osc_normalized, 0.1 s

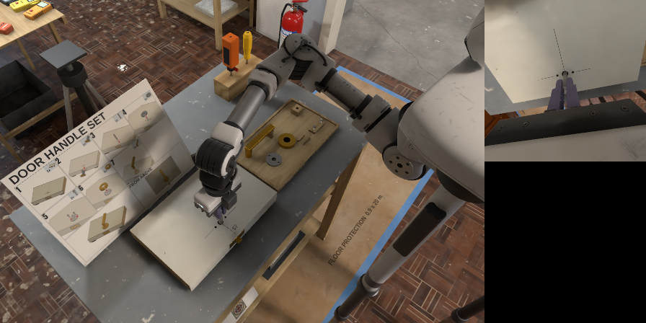R 465 410 113, 0 1 -100, 16 -99 -1, 7. Base. Camera 92 652 926, 45 -38 -81, -64 -77 0

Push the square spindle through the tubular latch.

[0.001, -0.001, -0.025, 0.000, 0.000, 0.000, 1.00, 0.000, 0.000, 0.000]
